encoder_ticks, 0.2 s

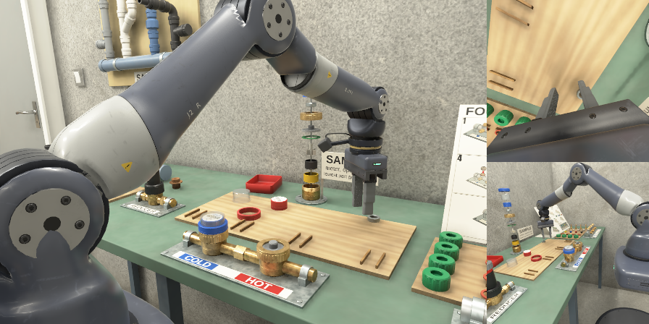R joints 15 62 47 0 72 33, 654 -154 59, -1 1 -100, 74 67 -1, 42. Torso joints 466. Base. Camera -89 -372 340, 79 57 -23, 58 -81 -4
2214,2752,2582,2050,2867,2429,42,466,0,0,2048

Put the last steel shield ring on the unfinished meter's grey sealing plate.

2213,2834,2435,2045,2926,2175,42,466,0,0,2048
